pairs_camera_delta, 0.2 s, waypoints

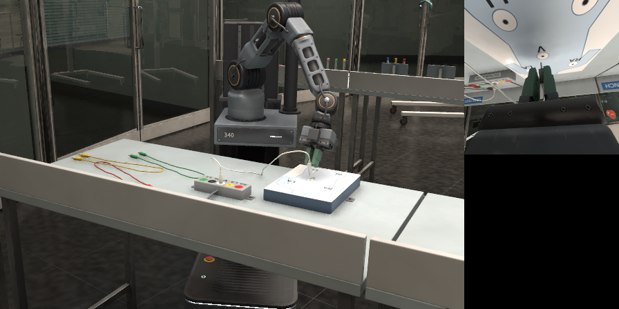R 243 23 1671, -26 95 -17, 86 16 -48, 11. Base. Camera 598, 1 -96 -29

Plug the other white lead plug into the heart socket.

position x=+2 y=+10 z=-1 grip=-11 | base forward=+0 left=+0 turn_left=+0.0
